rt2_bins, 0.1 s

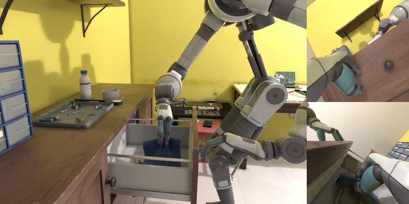R 329 351 114, -2 37 -93, 1 93 37, 4, tips 20 39 154, 30 62 155, 6 65 155. L 153 478 111, 71 0 -70, -70 1 -71, 35, tips 21 -30 153, 30 -86 155, 6 -86 154. Camera 233 1221 520, 16 -95 -26, -99 -16 -1

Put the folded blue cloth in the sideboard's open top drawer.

0 128 127 128 140 128 128 255 128 128 128 128 128 128 128 128 128 128 128 128 128 128 128 180 128 128 128 128 128 128 128 128 128
